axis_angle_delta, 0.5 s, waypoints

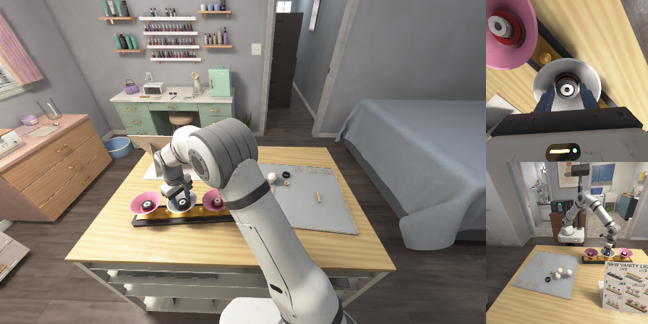R 477 419 917, -1 -1 -100, -83 55 0, 49. Base. Camera 9 153 1514, 78 2 -63, 3 -100 0

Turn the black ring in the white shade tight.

position: 0.0 0.0 0.0; rotation: 0.00 -0.01 1.00 35.2; gripper: 4.9
base: 0.0 0.0 0.0
